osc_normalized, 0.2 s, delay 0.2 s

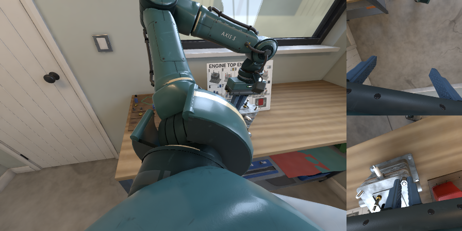R -112 -505 178, 1 -1 -100, 96 28 0, 14. L 488 53 224, 0 0 -100, 0 100 0, 110. Base. Head -77 40. Camera 48 -83 454, 17 -75 -64, -98 -22 0

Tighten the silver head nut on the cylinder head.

[0.000, 0.000, 0.000, 0.002, -0.010, -0.653, 0.84, 0.000, 0.000, 0.000, 0.000, 0.000, 0.000, -1.00, 0.000, 0.000, 0.000, 0.000, 0.000]
